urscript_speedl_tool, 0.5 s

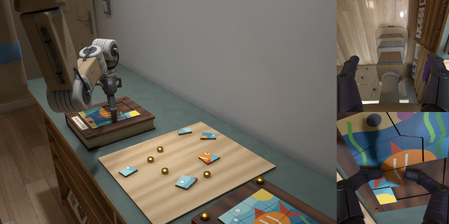R -209 496 1003, 0 100 0, -27 0 96, 35, tips 0 -26 130, 0 26 131. L -635 221 789, 0 100 0, 84 0 55, 126, tips 0 75 146, 0 -74 147. Base. Camera 551, -1 44 90, 100 3 0

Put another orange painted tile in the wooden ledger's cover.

speedl(in_tool([0.000, 0.000, 0.000, 0.00, 0.00, 0.00]), a=5) # right
rq_move(175) # right
set_thumb([0.000, -0.022, 0.008]) # right
set_index([0.000, 0.033, 0.012]) # right
speedl(in_tool([0.000, 0.000, 0.000, 0.00, 0.00, 0.00]), a=5) # left
rq_move(0) # left
set_thumb([0.000, 0.000, 0.000]) # left
set_index([0.000, 0.000, 0.000]) # left
set_base([0.000, 0.000, 0.000])
